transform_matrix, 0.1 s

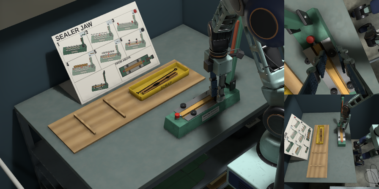R 406 -107 90, 1 0 -100, -98 22 -1, 30. Base. Camera -523 875 1151, 65 -45 -61, -61 -79 -8
matrix: -0.218 -0.976 0.006 0.406 -0.976 0.218 -0.005 -0.107 0.003 -0.007 -1.000 0.090; gripper: 0.030
base: 0.000 0.000 0.000

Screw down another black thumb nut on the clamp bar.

matrix: 0.291 -0.957 0.007 0.406 -0.957 -0.291 -0.001 -0.107 0.003 -0.007 -1.000 0.090
